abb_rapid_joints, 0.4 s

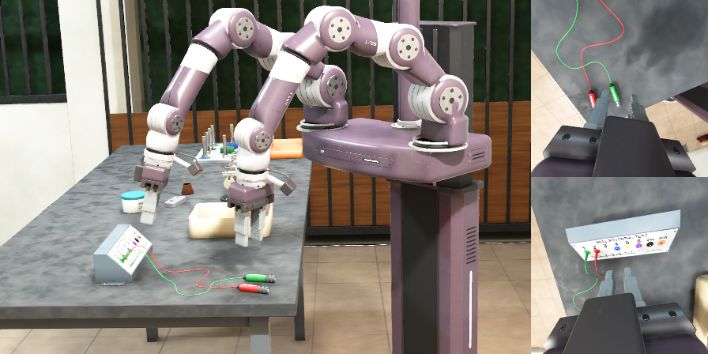R joints -1 53 0 87 -14 28 54, 585 -206 117, 21 -11 -97, -65 -75 -6, 19. L joints -18 41 20 85 14 32 -74, 481 25 96, 0 -13 -99, -99 -16 2, 37. Torso joints 733. Base. Camera 1575 1439 644, -61 -76 -23, -77 64 -4
T_ROB_R: MoveAbsJ [-1.0,53.0,-0.2,87.0,-14.1,28.4,54.0], vmax, fine, tool0;
T_ROB_R: g_MoveTo 18.7;
T_ROB_L: MoveAbsJ [-17.8,40.6,20.4,85.3,13.9,31.8,-74.4], vmax, fine, tool0;
T_ROB_L: g_MoveTo 36.7;
Set_torso [733.0];
Set_base [0.0,0.0,0.0];

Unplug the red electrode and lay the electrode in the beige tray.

T_ROB_R: MoveAbsJ [-7.2,61.3,-0.5,75.7,-33.2,32.4,77.0], vmax, fine, tool0;
T_ROB_L: MoveAbsJ [-11.1,46.2,19.1,80.6,8.3,31.2,-60.3], vmax, fine, tool0;
T_ROB_L: g_MoveTo 38.6;
